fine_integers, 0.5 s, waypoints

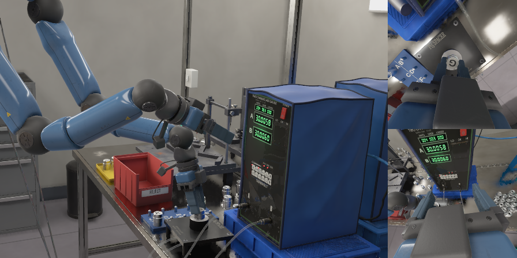R 722 -107 397, 60 64 -49, 73 -69 0, 94. L 648 75 108, 29 -7 -95, -24 -97 0, 29. Base. Camera 926 -1306 707, -21 95 -24, 97 22 4
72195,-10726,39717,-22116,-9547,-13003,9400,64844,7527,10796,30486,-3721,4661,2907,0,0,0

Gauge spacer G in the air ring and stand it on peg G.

72134,-10731,39791,-22112,-9550,-13013,9400,59750,12081,15457,30532,-2966,4928,40,11,-9,0
